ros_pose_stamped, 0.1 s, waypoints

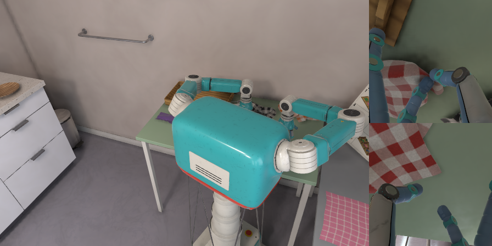R 419 -75 73, -1 -1 -100, -27 -96 1, 32, tips 0 -23 123, 96 0 109, 0 23 123, -96 0 109. L 463 184 55, -1 -1 -100, -3 100 -1, 0, tips 0 8 121, 76 0 122, 0 -3 118, -75 0 122. Base. Camera -696 -468 1095, 55 55 -62, 65 -75 -9
right_pose: {position: {x: 0.4187, y: -0.0747, z: 0.0726}, orientation: {x: 0.991, y: -0.135, z: -0.003, w: 0.006}}
right_gripper: {position: 0.0322}
right_thumb: {thumb_x: 0.0000, thumb_y: -0.0227, thumb_z: 0.1229}
right_index: {index_x: 0.0958, index_y: 0.0000, index_z: 0.1088}
right_middle: {middle_x: 0.0000, middle_y: 0.0229, middle_z: 0.1233}
right_ring: {ring_x: -0.0958, ring_y: 0.0000, ring_z: 0.1087}
left_pose: {position: {x: 0.4627, y: 0.1837, z: 0.0552}, orientation: {x: 0.015, y: -1.000, z: 0.003, w: 0.003}}
left_gripper: {position: 0.0000}
left_thumb: {thumb_x: 0.0000, thumb_y: 0.0079, thumb_z: 0.1210}
left_index: {index_x: 0.0759, index_y: 0.0000, index_z: 0.1219}
left_middle: {middle_x: 0.0000, middle_y: -0.0033, middle_z: 0.1181}
left_ring: {ring_x: -0.0752, ring_y: 0.0000, ring_z: 0.1221}
base: {forward: 0.0000, left: 0.0000, turn_left: 0.000}

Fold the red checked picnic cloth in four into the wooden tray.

right_pose: {position: {x: 0.4235, y: -0.0705, z: 0.0671}, orientation: {x: 0.992, y: -0.130, z: -0.002, w: 0.007}}
right_gripper: {position: 0.0329}
right_thumb: {thumb_x: 0.0000, thumb_y: -0.0230, thumb_z: 0.1236}
right_index: {index_x: 0.0961, index_y: 0.0000, index_z: 0.1085}
right_middle: {middle_x: 0.0000, middle_y: 0.0233, middle_z: 0.1234}
right_ring: {ring_x: -0.0960, ring_y: 0.0000, ring_z: 0.1085}
left_pose: {position: {x: 0.4629, y: 0.1837, z: 0.0552}, orientation: {x: 0.015, y: -1.000, z: 0.003, w: 0.003}}
left_thumb: {thumb_x: 0.0000, thumb_y: -0.0194, thumb_z: 0.0976}
left_index: {index_x: 0.0756, index_y: 0.0000, index_z: 0.1220}
left_middle: {middle_x: 0.0000, middle_y: 0.0280, middle_z: 0.0858}
left_ring: {ring_x: -0.0749, ring_y: 0.0000, ring_z: 0.1223}
